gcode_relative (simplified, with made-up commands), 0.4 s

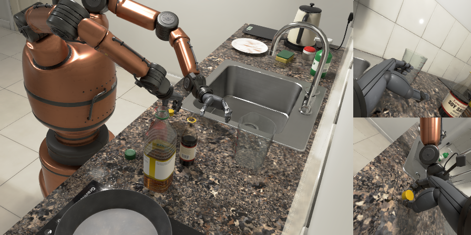R 547 -75 48, 0 -1 -100, 30 96 -1, 18, tips 12 25 104, 20 56 105, 5 54 104, -8 34 49. L 714 -70 98, 27 -95 -17, -96 -24 -16, 72, tips 13 3 104, 17 -81 105, 3 -82 105, -11 -82 102. Camera 1020 -1023 780, -35 74 -58, 88 47 7

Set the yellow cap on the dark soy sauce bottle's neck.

T1 G91 G1 X32.2 Y-34.7 Z76.4 A0.0 B-0.1 C-10.6 S3.2
T1 M100 (ring) 0.0 0.5 -1.4
T2 G91 G1 X0.0 Y0.0 Z0.0 A0.0 B0.0 C0.0 S72.1
